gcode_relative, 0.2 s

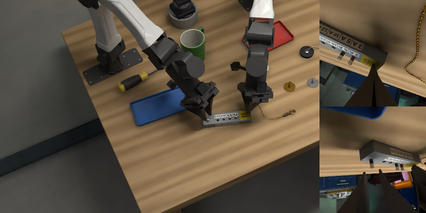R 412 -142 50, 64 28 -71, -41 91 -1, 21. L 452 -24 33, 49 -38 -78, 32 91 -25, 0. Camera 1166 -503 1388, -53 16 -83, 45 89 -11

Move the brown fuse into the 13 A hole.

T1 G91 G1 X0.5 Y0.1 Z-1.5
